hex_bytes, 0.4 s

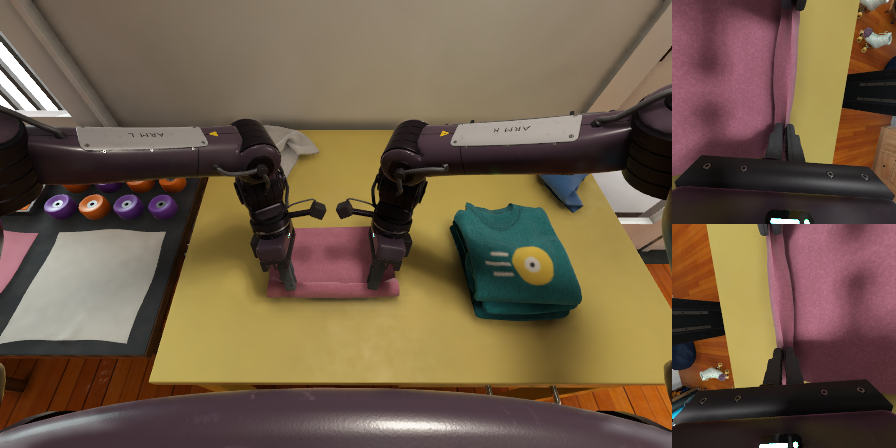R 74 595 259, -17 88 -44, 0 45 90, 5. L -90 594 257, 18 88 -44, 0 -45 -89, 4. Base. Head 0 56. Camera 1417, 0 83 55, 100 0 0

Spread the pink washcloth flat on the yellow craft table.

8098B37F4A45803865F128077517F95D87EF795FFF800800800800800
